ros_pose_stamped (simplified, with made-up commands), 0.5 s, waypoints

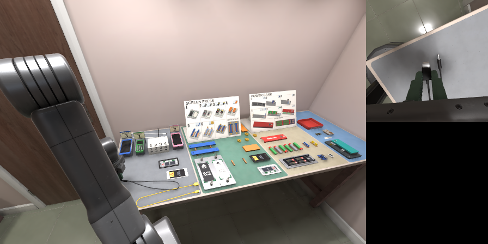R 431 7 869, 1 0 -100, 78 -62 0, 15. Base. Camera -95 -46 1516, 70 -43 -57, -52 -85 0
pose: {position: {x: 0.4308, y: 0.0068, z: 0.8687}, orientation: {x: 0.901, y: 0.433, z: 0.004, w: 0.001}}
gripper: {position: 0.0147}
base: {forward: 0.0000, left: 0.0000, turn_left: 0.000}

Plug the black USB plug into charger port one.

pose: {position: {x: 0.4654, y: -0.0854, z: 0.8810}, orientation: {x: 0.988, y: 0.155, z: -0.002, w: 0.000}}
gripper: {position: 0.0000}
base: {forward: 0.0000, left: 0.0002, turn_left: 0.000}
